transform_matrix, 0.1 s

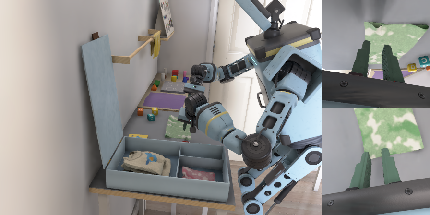R 441 -95 72, 16 54 -82, 99 -6 15, 19. L 435 162 64, 12 -54 -83, 98 -6 18, 20. Base. Camera 407 1347 648, 12 -92 -38, -99 -15 4
right matrix: -0.029 0.987 0.159 0.441 0.838 -0.063 0.543 -0.095 0.546 0.149 -0.825 0.072; gripper: 0.019
left matrix: 0.149 0.981 0.124 0.435 0.839 -0.060 -0.540 0.162 -0.523 0.184 -0.832 0.064; gripper: 0.020
base: 0.000 0.000 0.000

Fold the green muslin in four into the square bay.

right matrix: 0.105 0.979 0.173 0.453 0.852 -0.179 0.493 -0.094 0.513 0.096 -0.853 0.080; gripper: 0.022
left matrix: 0.264 0.961 0.080 0.430 0.839 -0.188 -0.511 0.158 -0.476 0.203 -0.856 0.073
